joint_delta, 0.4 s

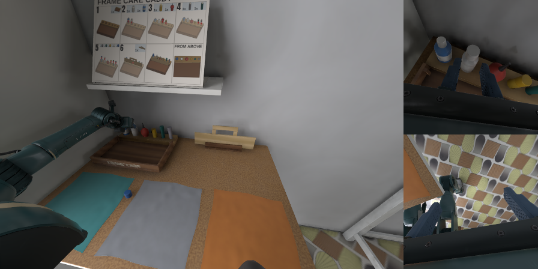R joints 97 96 -75 138 -73 105 -136, 255 -352 180, 0 1 -100, 0 -100 -1, 110. L joints 47 69 -40 74 -125 48 25, 600 596 111, 72 26 -64, 34 -94 0, 34. Torso joints 326. Base. Head 18 33. Camera 114 28 474, 80 26 -55, 31 -95 0

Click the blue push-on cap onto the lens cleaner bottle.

L482520502531501499522500
